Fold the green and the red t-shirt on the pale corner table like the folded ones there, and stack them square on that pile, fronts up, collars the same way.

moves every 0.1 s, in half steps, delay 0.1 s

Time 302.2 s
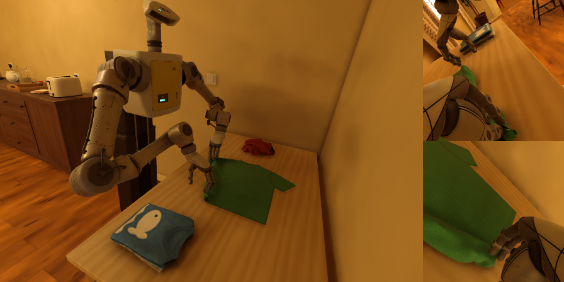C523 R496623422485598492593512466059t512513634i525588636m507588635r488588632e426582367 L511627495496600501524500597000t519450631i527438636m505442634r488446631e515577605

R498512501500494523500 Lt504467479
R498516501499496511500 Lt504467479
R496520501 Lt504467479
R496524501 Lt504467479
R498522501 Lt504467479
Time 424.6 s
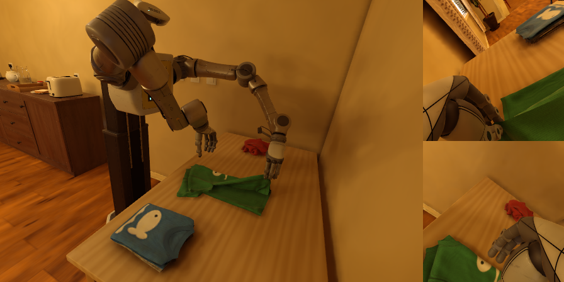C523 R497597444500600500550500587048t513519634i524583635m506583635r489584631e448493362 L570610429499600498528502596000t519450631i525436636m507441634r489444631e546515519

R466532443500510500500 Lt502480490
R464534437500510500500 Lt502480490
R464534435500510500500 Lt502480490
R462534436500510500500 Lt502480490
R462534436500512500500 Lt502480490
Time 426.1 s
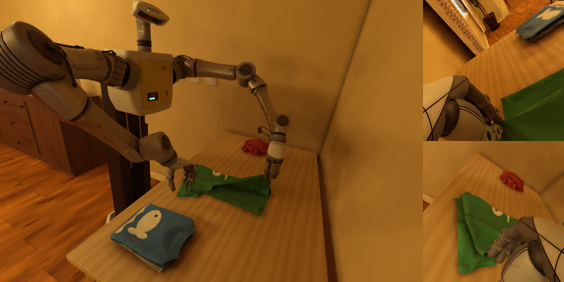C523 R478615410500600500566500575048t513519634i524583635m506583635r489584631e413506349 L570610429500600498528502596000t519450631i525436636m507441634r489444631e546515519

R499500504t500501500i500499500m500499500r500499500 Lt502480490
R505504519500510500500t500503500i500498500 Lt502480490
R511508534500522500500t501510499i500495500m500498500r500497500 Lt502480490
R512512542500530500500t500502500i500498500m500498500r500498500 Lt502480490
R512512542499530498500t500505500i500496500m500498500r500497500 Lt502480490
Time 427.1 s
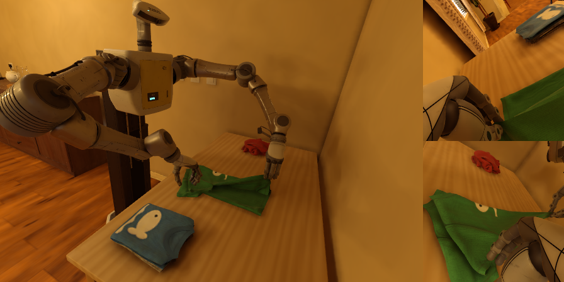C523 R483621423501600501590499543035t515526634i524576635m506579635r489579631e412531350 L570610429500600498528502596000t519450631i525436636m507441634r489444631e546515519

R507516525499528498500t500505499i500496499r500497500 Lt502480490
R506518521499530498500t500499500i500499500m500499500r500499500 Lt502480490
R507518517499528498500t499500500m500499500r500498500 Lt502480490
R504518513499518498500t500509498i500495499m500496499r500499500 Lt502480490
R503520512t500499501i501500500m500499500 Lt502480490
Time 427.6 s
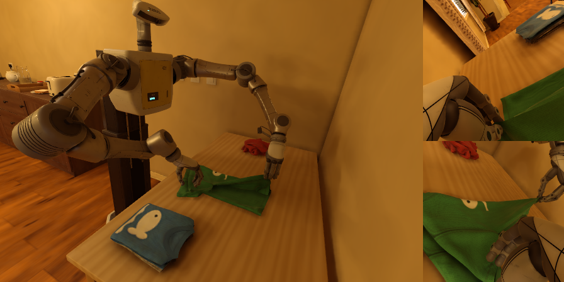C523 R485625428502600501598498521032t515527633i524574635m506577635r489576631e414545353 L570610429500600498528502596000t519450631i525436636m507441634r489444631e546515519

R503520510t500502500i500498500m500499500 Lt502480490
R505520509t499495502i500503501 Lt502480490
R505522505t500498500 Lt502480490
R504522505 Lt502480490
R501514504t500499500e509506504 Lt502480490
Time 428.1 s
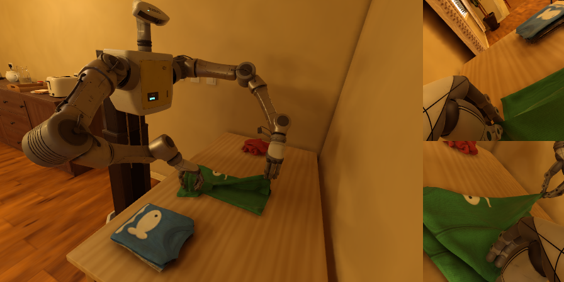C523 R486631429502600501598498521032t515526634i525575635m506576635r489576631e415550355 L570610429500600498528502596000t519450631i525436636m507441634r489444631e546515519

Lt502480490
Lt502480490
Lt502480490
Rt500502500i500499500m500499500r500498500 Lt502480490
R501498502t500504499i500498499r500496500 Lt502480490
R502500501t501513497i500493498m500497499r500494500 Lt502480490
R503500503t502522494i499487497m500494499 Lt502480490
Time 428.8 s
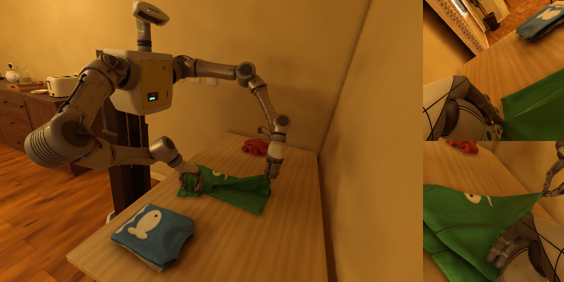C523 R487632429502600501598498521027t515530633i525572635m506574635r489572631e416550355 L570610429500600498528502596000t519450631i525436636m507441634r489444631e546515519

R503500503t503528490i499484495m500492497 Lt502480490
R503498503t502522492i499487496m500492498r500497500 Lt502480490
R503498503t500513495i499491498m500493499r500496500 Lt502480490
R503498503t500512496 Lt502480490
Rt500513495i498489497m500496500r500496500 Lt502480490
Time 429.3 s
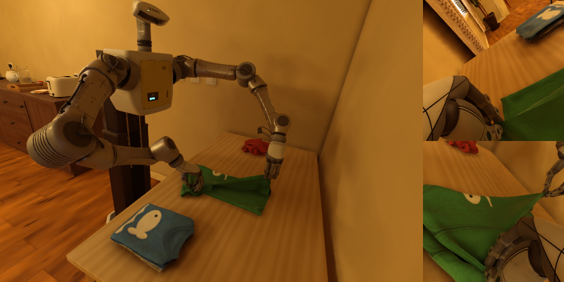C523 R488632430502600501598498521000t519548629i524563633m506564633r489567631e417550355 L570610429500600498528502596000t519450631i525436636m507441634r489444631e546515519

R503498503t500513494i499488496m500496499r500496500 Lt502480490
R503498503t500513494r500495500 Lt502480490
R505498503t500512495i499488496 Lt502480490
R505500503t500514494i498487495m500497499r500497500 Lt502480490
Rt501516493i497486495m500496499 Lt502480490
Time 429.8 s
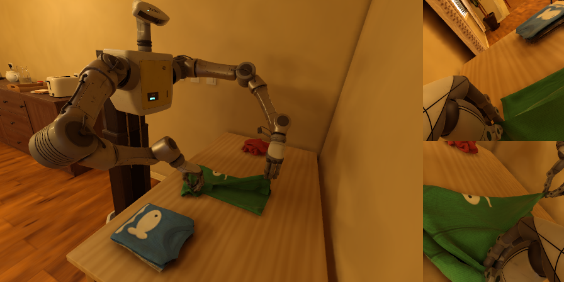C523 R489632430502600501598498521000t519548630i525562634m506562633r489561632e417551355 L570610429500600498528502596000t519450631i525436636m507441634r489444631e546515519

R503498503t501517493i497485495 Lt502480490
R503498503t501517492m500495499r500499500 Lt502480490
R503498503t501518492i498484494r500498500 Lt502480490
Rt501519491i497483493m500495498 Lt502480490
Rt501520491m499495498r500498500 Lt502480490
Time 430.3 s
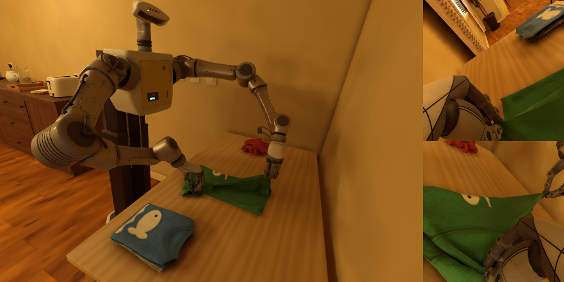C523 R490632430502600501598498521000t519549631i525562635m507560633r489559632e418551356 L570610429500600498528502596000t519450631i525436636m507441634r489444631e546515519

Rt501520491m499494498 Lt502480490
R501498502t501519491 Lt502480490
Rt501519491i498482493r500499500 Lt502480490
Rt502520491 Lt502480490
Rt502520491 Lt502480490
Rt502520490i498481492m500494497r500499500 Lt502480490
Rt502521489 Lt502480490
Rt502521489r500499500 Lt502480490
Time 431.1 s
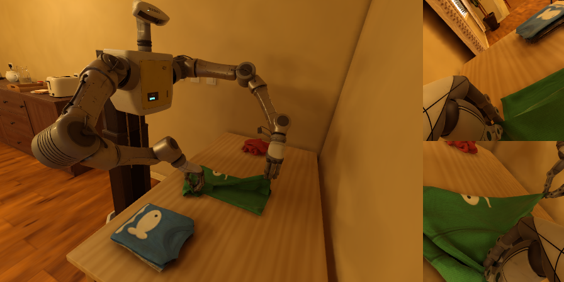C523 R490632430502600501598498521000t519550631i527560635m506560634r489557632e418551356 L570610429500600498528502596000t519450631i525436636m507441634r489444631e546515519

Rt502521490i495483493m500493497 Lt502480490
Rt502520490 Lt502480490
Rt502520490r500499500 Lt502480490
Rt502520490 Lt502480490
Rt502520490 Lt502480490
Rt502520490i497482492 Lt502480490
Rt502520490 Lt502480490
Rt502520490 Lt502480490
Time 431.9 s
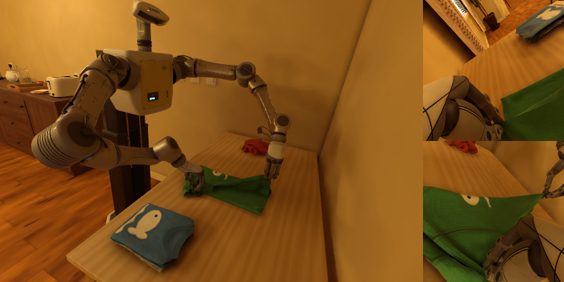C523 R490632430502600501598498521000t519550631i526559635m506560634r489555632e418551356 L570610429500600498528502596000t519450631i525436636m507441634r489444631e546515519

R499494504t502520490m500492497r500499500 Lt502480490
R500484506t502520490 Lt502480490
R503472510t502520490i495484493 Lt502480490
R503464512t502520490 Lt502480490
R504458513t502520490 Lt502480490
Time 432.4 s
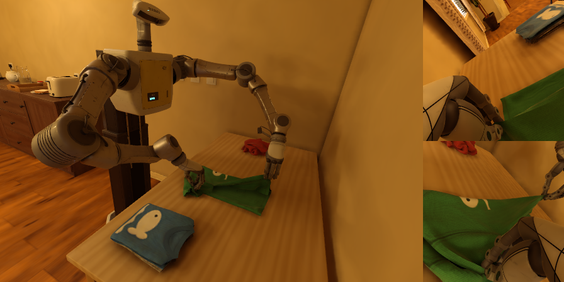C523 R490629431502600501598498521000t519552631i527558635m506560635r489555632e420549355 L570610429500600498528502596000t519450631i525436636m507441634r489444631e546515519

R504456513t502519490 Lt502480490
R504456513t502519490m500491496r500499500e522474498 Lt502480490
R501462512t502519490e520474497 Lt502480490
R500472508t502519490 Lt502480490
R499486504t502520490 Lt502480490
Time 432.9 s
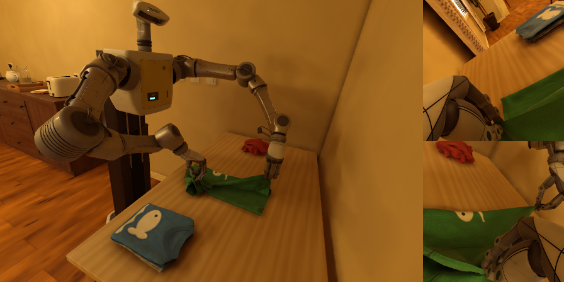C523 R491619434502600501598498521000t519552631i528558635m506560635r489554632e423543354 L570610429500600498528502596000t519450631i525436636m507441634r489444631e546515519

Rt502520490 Lt502480490
R499498502t502520490 Lt502480490
Rt502520490 Lt502480490
Rt502520490 Lt502480490
Rt502520490i494483493 Lt502480490
Rt502520490 Lt502480490
Rt502520490 Lt502480490
Rt502520489i495482492m500490496r500499500 Lt502480490
Rt502520489 Lt502480490
